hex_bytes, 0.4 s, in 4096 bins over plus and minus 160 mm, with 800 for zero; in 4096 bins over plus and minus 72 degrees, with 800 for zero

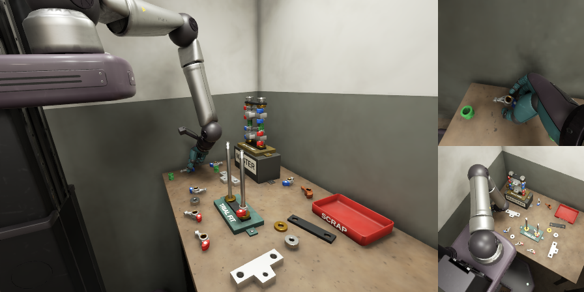R -153 352 811, -42 91 -6, -14 0 99, 23, tips 16 20 124, 15 74 125, 7 43 74, -10 40 66, -21 40 60. Base. Camera 372, -2 30 95, 100 6 0

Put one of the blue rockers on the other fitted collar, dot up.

7FC7FE805800800800C927FA8468008017AB801800800800800800800800800800800800800
